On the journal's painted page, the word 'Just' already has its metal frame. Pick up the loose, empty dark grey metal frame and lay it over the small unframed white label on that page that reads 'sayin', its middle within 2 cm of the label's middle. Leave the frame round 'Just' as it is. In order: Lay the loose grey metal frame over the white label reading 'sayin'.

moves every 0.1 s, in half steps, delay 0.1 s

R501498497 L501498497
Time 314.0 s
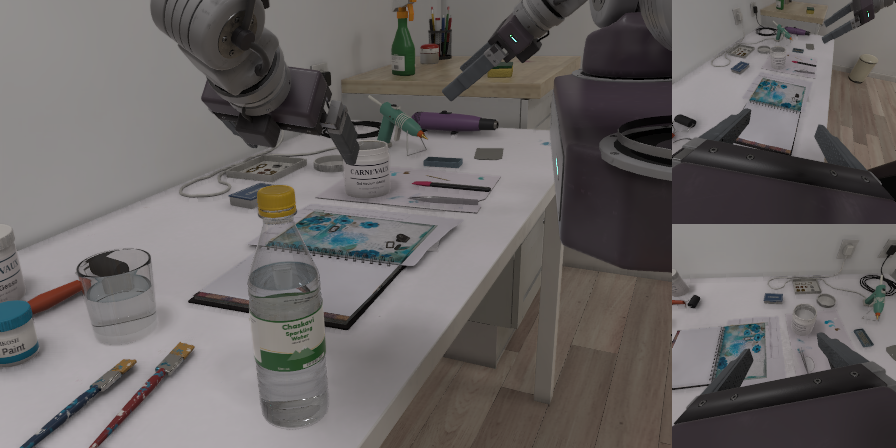C521 R550545533436564543541481589110e591442479 L487545433519558579593514467110e511455369

R494500492500498500500
R485504485498496501485
R470514472496494500500
R455526459491490500486
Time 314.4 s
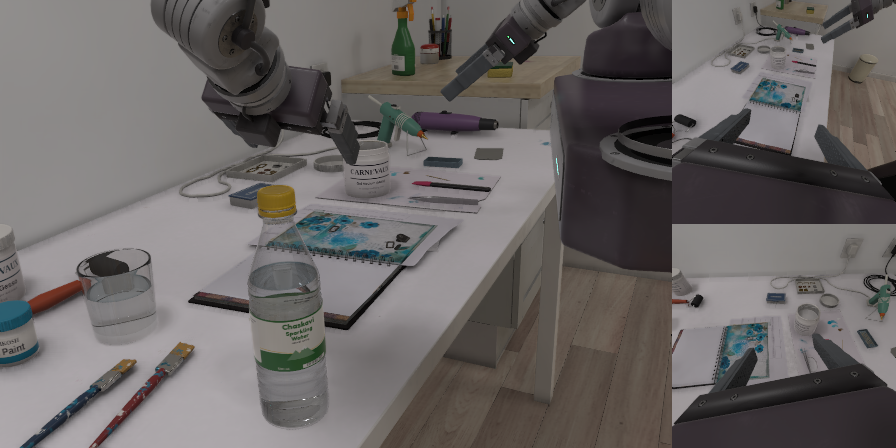C521 R547545531435564541540482590095e590442480 L487545433519558579593514467110e511455369

R444540448488486497500
R440556444487484495485
R442568445486484493500
R446576448485486491485
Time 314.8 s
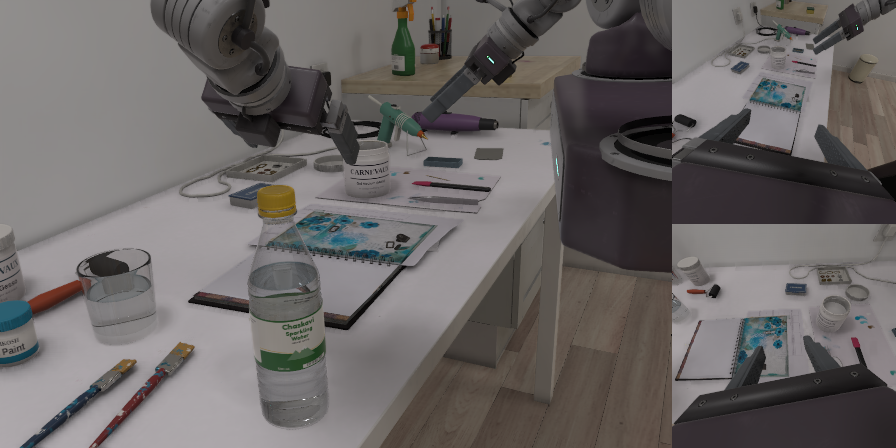C521 R536556521434569529530489595066e584445485 L487545433519558579593514467110e511455369

R452580451486486489500
R455582454488486488486
R460584459490488487500
R462588460492488486500
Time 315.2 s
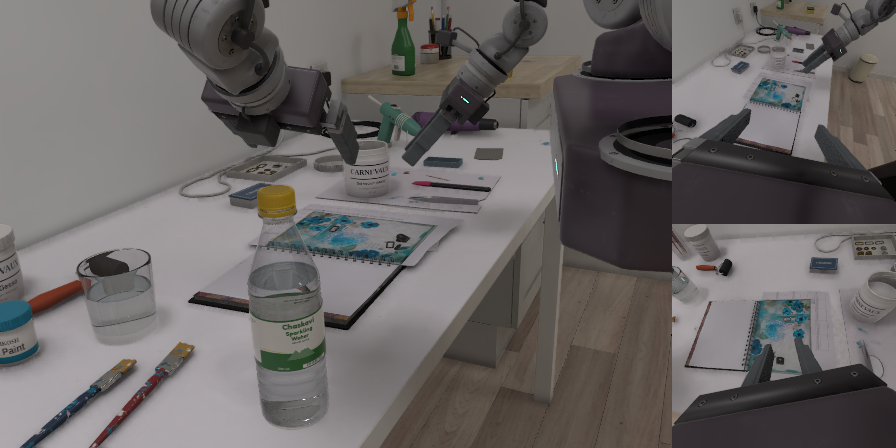C521 R525573511438577515520497598037e571456494 L487545433519558579594514467110e511455369

R468584464494488487500
R473576468498488490500
R480558476497490493500
R486540484498494496500
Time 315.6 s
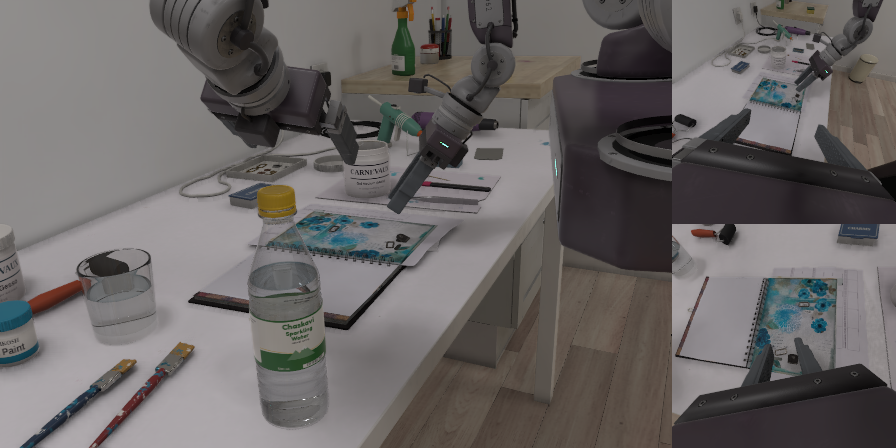C521 R518591504443582507511499599037e558470500 L487545433519558579594514467110e511455369

R493520490499496498500
R499506494
R501500497500500500500
R502498499
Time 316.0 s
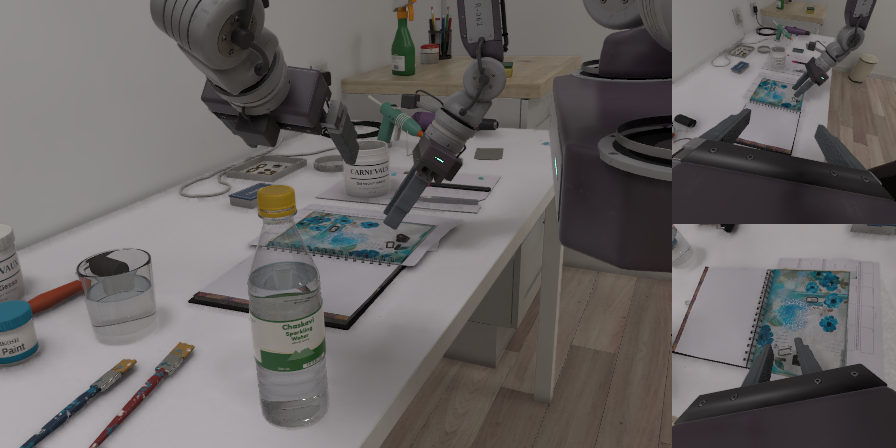C521 R517595503445583505508500600037e554475501 L487545433519558579593514467110e511455369

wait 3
R503496497
hold
hold
R501500497
R496508495
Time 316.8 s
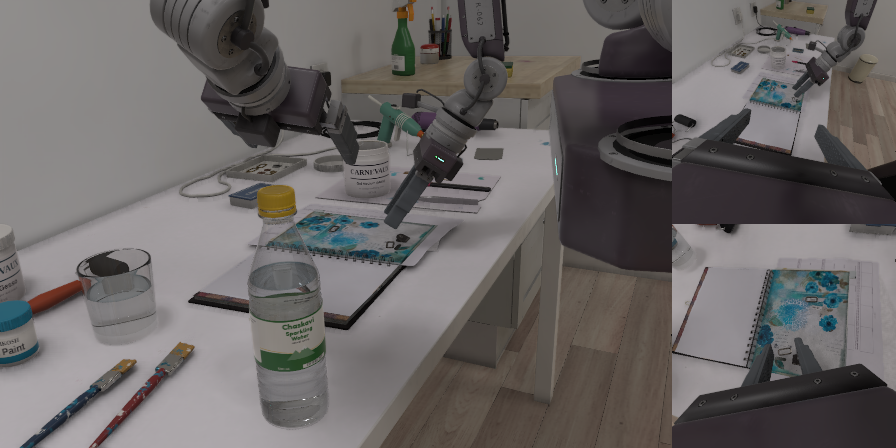C521 R517595503445583505509500600037e554475500 L487545433519558579593514467110e511455369

R491518495
R489530494
R489536496
R492530497
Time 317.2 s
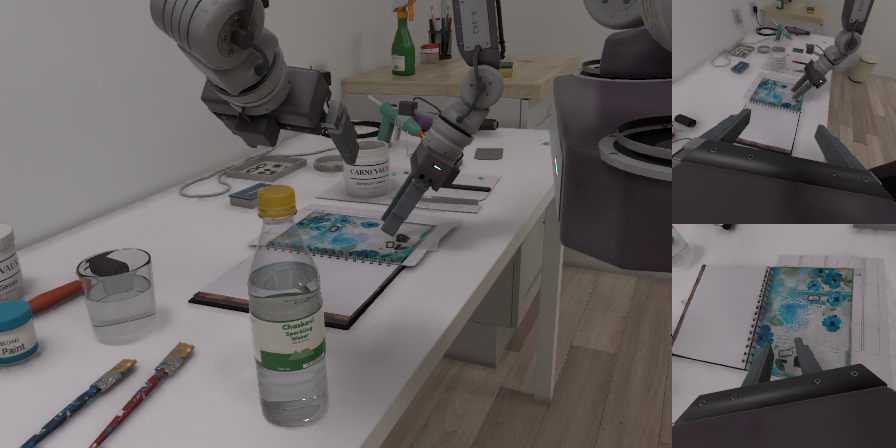C521 R515599502445583505509500600037e552479501 L487545433519558579593514467110e511455369

R499520498
hold
hold
R501498497
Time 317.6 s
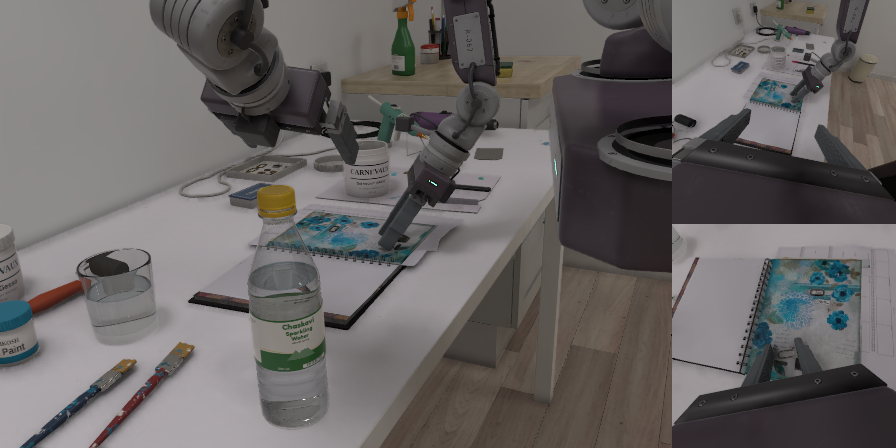C521 R514604502444583505509500600037e550484502 L487545433519558579593514467110e511455369

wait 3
R502500499
hold
hold
R501500497500500500486
hold
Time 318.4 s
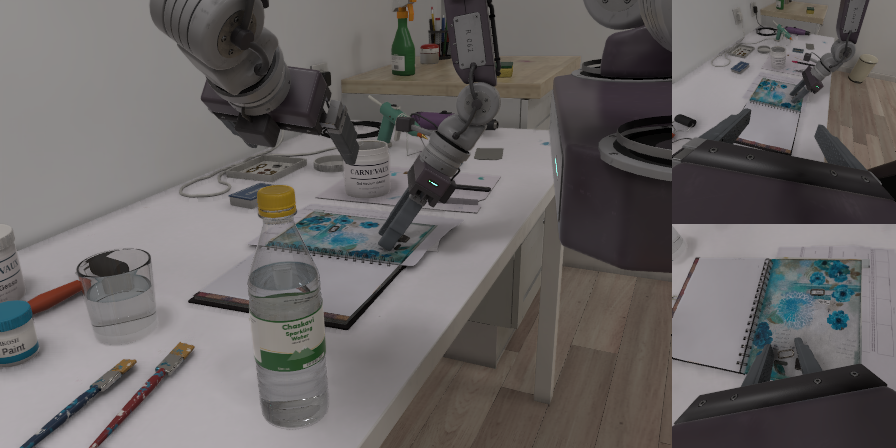C521 R514604502444583505509500600038e550484502 L487545433519558579593514467110e511455369

hold
hold
hold
hold
R498488505
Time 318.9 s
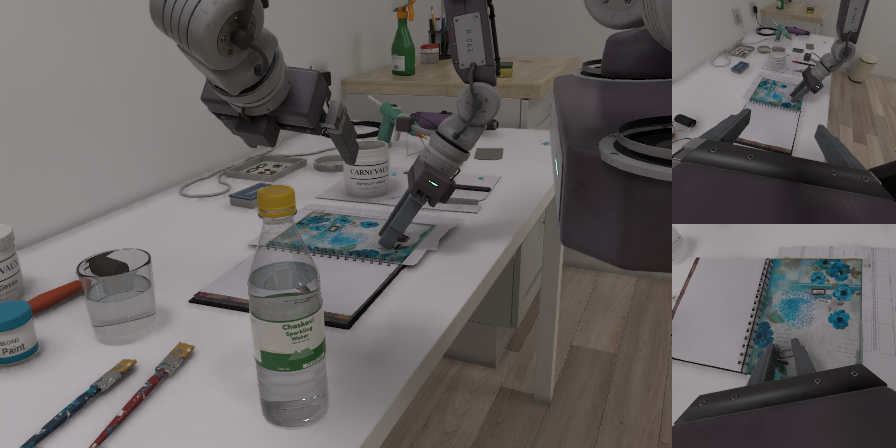C521 R514604502444583505509500600028e550484502 L487545433519558579593514467110e511455369

R490478513500502500500
R477470532500510500500
R464470551501520502500
R454478564501530502500
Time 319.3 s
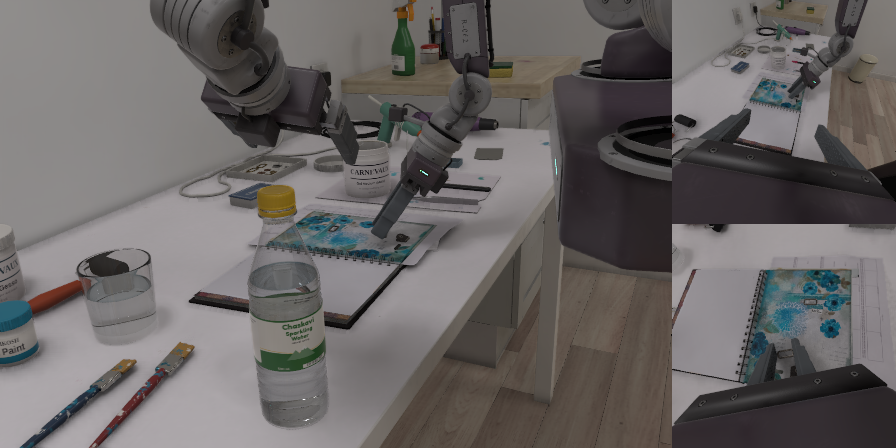C521 R511600507445583507513500599028e550480501 L487545434519558579593514467110e511455369

R452488570502536499500
R453496567502534499500
R457504561503532501500
R469512544501522502500
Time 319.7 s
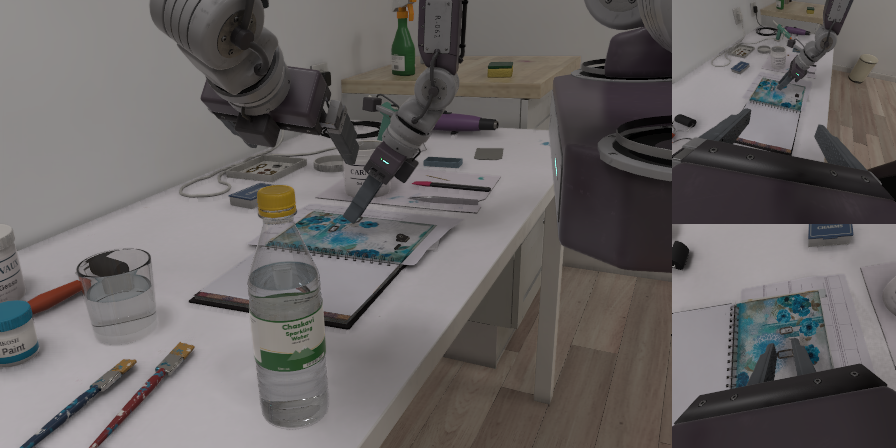C521 R500598521448583520536500593027e545479497 L487545433519558579594514467110e511455369

R484514527500514500500
R494510511
hold
hold
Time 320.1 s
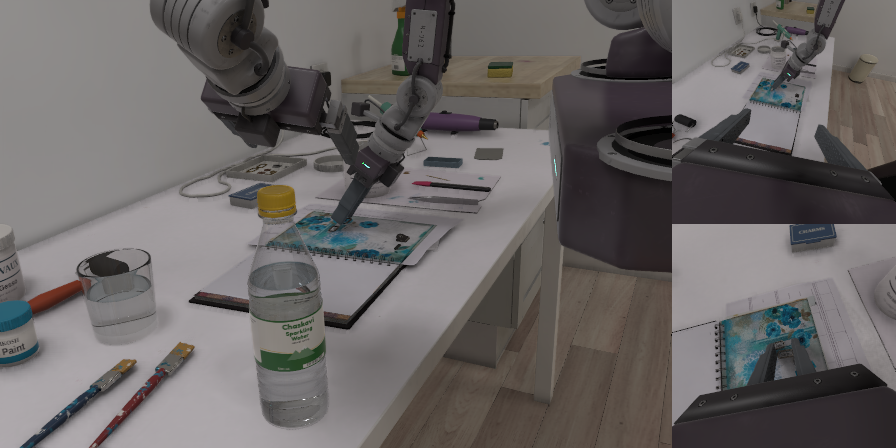C521 R497601526450583525544500590028e543483496 L487545434519558579593514467110e511455369

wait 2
R502506499
R501512502
R501512502
R500508500
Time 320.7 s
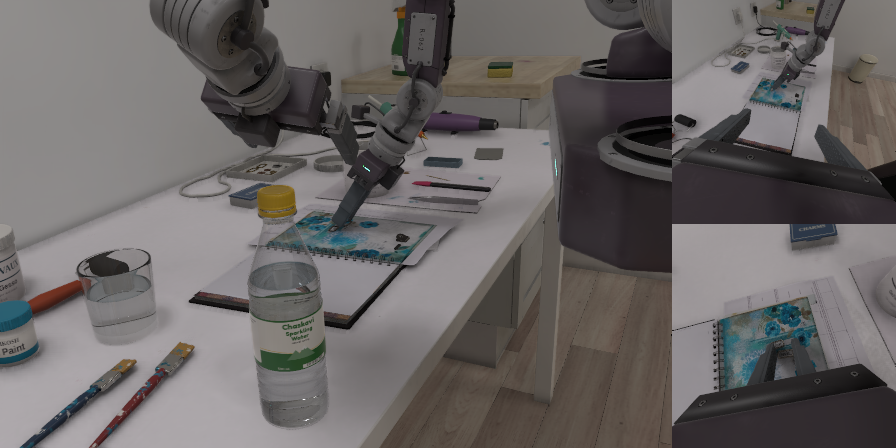C521 R497602526450583525544500590028e542484497 L487545433519558579593514467110e511455369

R501506497
hold
hold
hold
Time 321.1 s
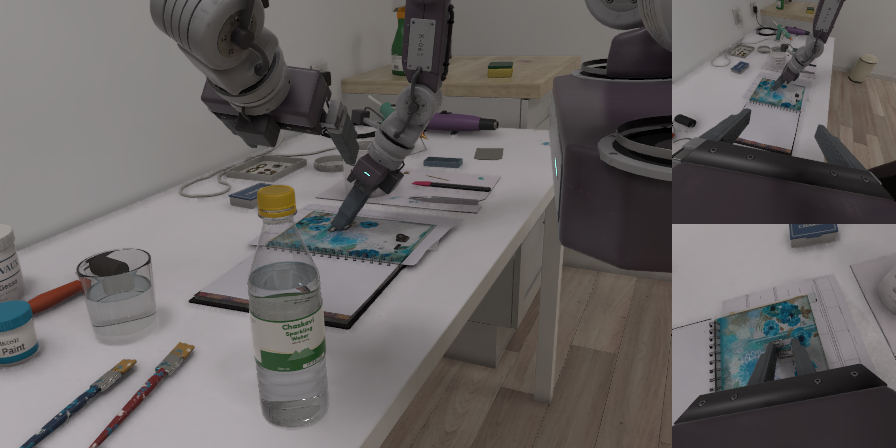C521 R497604527450583525544500590028e542486497 L487545433519558579593514467110e511455369

R502498499500500500510
R502498499500500500506
hold
hold
R501496497
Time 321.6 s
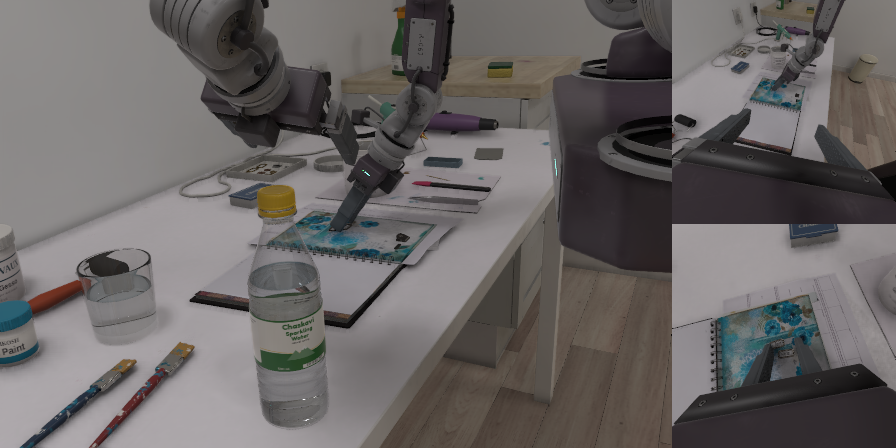C521 R497604527450583525544500590036e542486497 L487545433519558579593514467110e511455369

R503484497
R505468496500500500509
R514444492
R523426488500500500518
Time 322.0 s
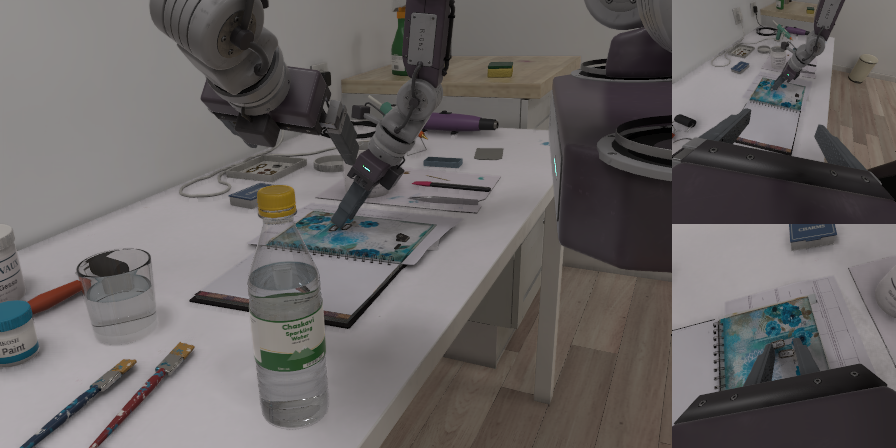C521 R497601526450583525544500590034e543483496 L487545434519558579593514467110e511455369

R535422480
R542428477500500500509
R537446479
R526466484
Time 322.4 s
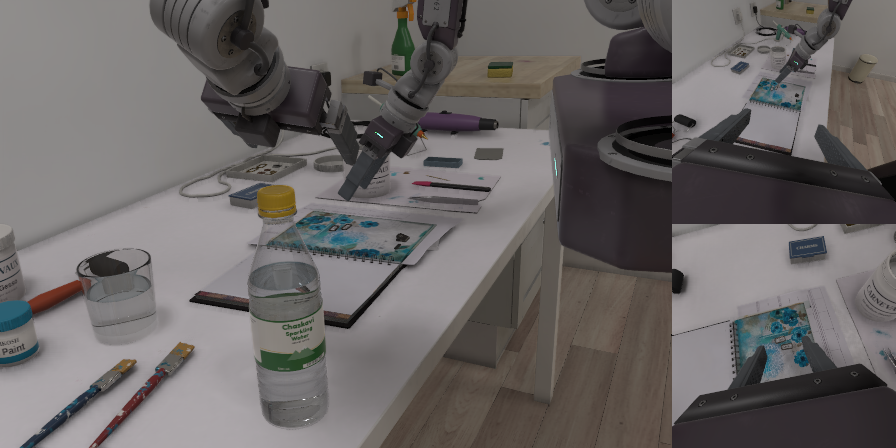C521 R503586523450583525545500589061e549468493 L487545433519558579593514467110e511455369

R514484492
R505494498500500500500
hold
hold
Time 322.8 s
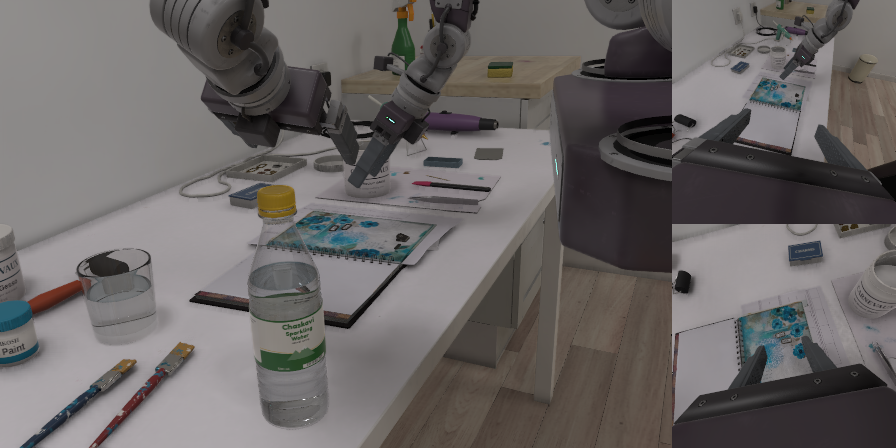C521 R507582522450583525545500590061e551464491 L487545433519558579593514467110e511455369

hold
hold
hold
hold
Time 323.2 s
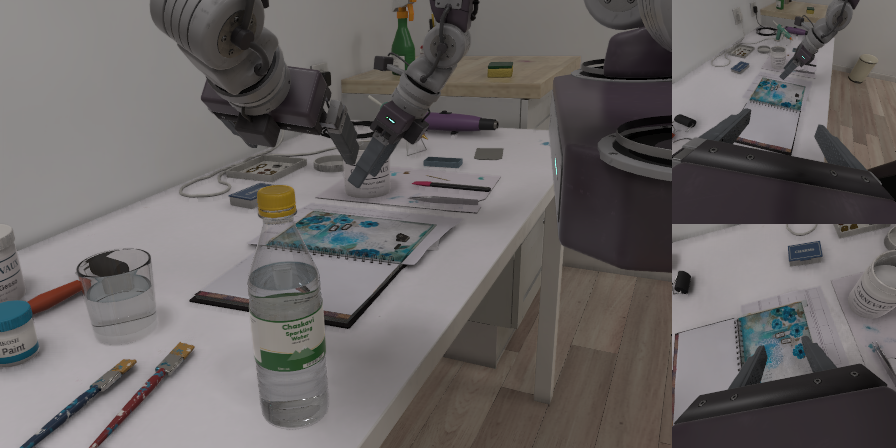C521 R507582522450583525545500589061e552464491 L487545433519558579593514467110e511455369

R501498497
hold
hold
hold
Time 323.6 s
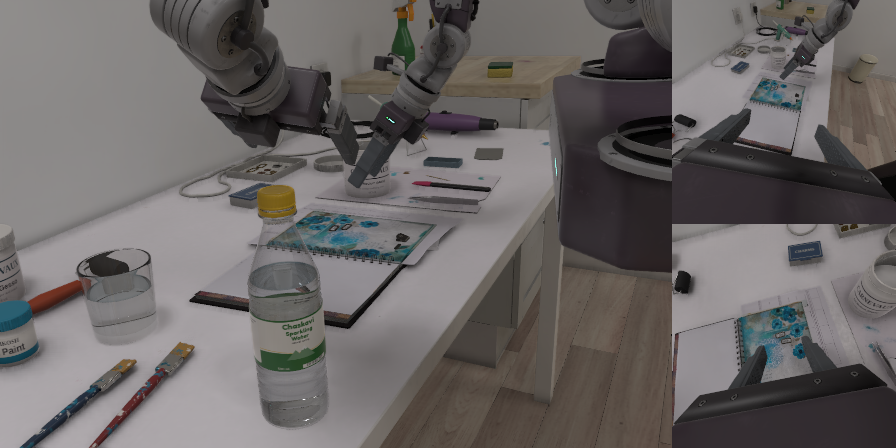C521 R507582522450583525545500589061e551464491 L487545433519558579593514467110e511455369

done
